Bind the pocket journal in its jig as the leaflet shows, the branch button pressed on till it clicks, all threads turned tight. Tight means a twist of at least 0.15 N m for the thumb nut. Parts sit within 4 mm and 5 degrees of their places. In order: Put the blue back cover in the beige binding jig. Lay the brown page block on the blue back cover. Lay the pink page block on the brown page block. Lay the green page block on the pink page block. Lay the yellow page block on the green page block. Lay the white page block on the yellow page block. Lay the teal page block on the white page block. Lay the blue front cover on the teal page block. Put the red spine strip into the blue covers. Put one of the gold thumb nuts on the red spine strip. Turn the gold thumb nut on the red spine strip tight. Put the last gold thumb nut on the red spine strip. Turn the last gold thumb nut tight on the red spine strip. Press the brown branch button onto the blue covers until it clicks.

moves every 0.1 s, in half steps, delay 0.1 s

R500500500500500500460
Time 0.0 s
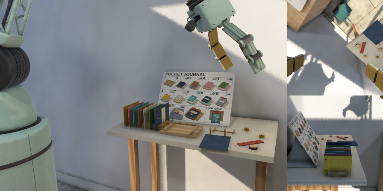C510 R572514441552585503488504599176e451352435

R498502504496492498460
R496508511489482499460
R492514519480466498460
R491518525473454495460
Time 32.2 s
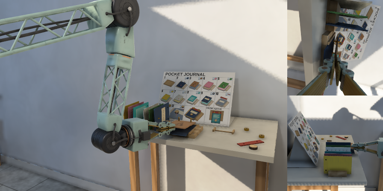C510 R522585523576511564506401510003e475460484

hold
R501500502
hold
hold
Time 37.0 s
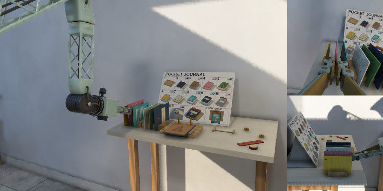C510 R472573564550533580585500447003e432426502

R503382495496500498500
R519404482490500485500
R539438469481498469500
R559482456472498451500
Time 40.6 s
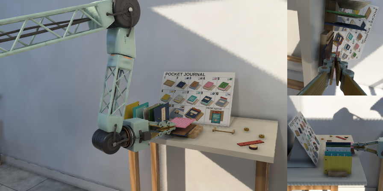C510 R523584522576509564504400509004e475461484

hold
R501500502
hold
hold
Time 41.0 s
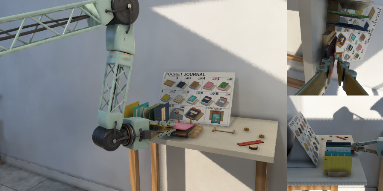C510 R523585523576513564506401512013e475458483

hold
hold
hold
R499500498
R497500492
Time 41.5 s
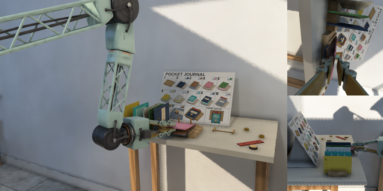C510 R523585523576513564507401512013e475458483

R492500486
R487500480501500502500
R476498476506500511500
R467496478515502522500
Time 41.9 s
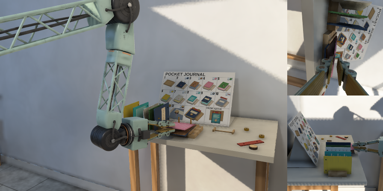C510 R521585520576514564507401512013e475458483

R456492499529504540500
R450492524542506559500
R449490538549508568500
R449488542550508573500
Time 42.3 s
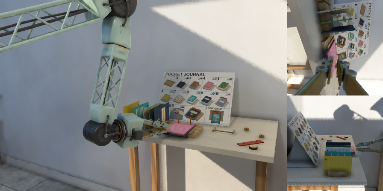C510 R513584520573521565534406492013e472451483

R451490544547508572500
R451488541546506571500
R451488541547506570500
R451488541549504571500
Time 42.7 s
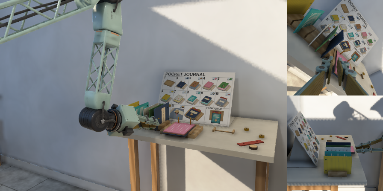C510 R502581528564531570572443460013e464439485

R456490538542502563500
R470494526530502548500
R481496518519500531500
R492496509
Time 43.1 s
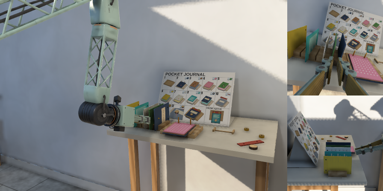C510 R493579536553534577584493446013e462434484

R498498501502496503500
hold
hold
R508500514
